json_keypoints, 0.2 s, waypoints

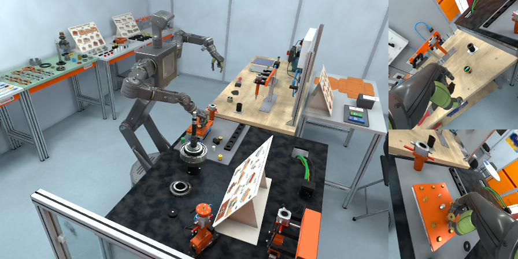R 437 -257 954, -1 0 -100, 77 63 -1, 15, tips 13 30 124, 24 61 125, 6 59 125, -10 43 56, -22 42 50. L 317 396 1067, 0 0 -100, -99 17 0, 34, tips 15 -13 124, 15 -80 125, 6 -43 74, -10 -40 66, -21 -39 60. Base. Camera 941 -1587 1834, -32 78 -54, 92 39 3
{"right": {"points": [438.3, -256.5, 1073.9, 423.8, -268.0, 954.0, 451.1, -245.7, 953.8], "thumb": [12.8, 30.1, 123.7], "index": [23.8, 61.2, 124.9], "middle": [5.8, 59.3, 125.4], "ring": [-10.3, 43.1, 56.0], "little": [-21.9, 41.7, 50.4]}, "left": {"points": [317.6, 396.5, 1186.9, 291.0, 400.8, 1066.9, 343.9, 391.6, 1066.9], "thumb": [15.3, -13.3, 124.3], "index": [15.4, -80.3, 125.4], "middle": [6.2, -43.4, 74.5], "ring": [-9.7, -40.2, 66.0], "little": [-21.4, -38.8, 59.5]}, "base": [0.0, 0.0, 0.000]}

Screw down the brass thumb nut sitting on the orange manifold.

{"right": {"points": [433.8, -255.0, 1072.3, 423.4, -259.1, 952.4, 442.2, -250.9, 952.2], "thumb": [19.2, 49.2, 117.7], "index": [21.8, 50.5, 121.1], "middle": [5.6, 47.5, 120.4], "ring": [-10.7, 42.6, 55.8], "little": [-21.4, 41.7, 50.3]}, "left": {"points": [316.9, 396.5, 1187.0, 290.4, 400.7, 1067.0, 343.4, 391.5, 1067.1], "thumb": [15.8, -13.5, 124.3], "index": [16.0, -79.8, 124.8], "middle": [6.2, -43.6, 74.8], "ring": [-9.7, -40.3, 66.3], "little": [-21.2, -38.9, 59.4]}}
